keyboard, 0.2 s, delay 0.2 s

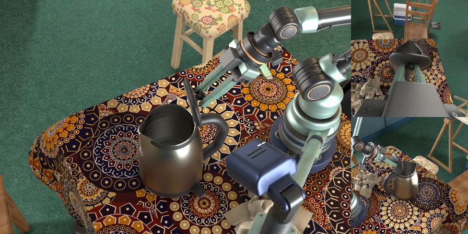R 61 766 594, -61 78 -12, -28 -7 96, 23. Camera 1844, 0 82 58, 100 0 0

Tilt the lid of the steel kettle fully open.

> x2
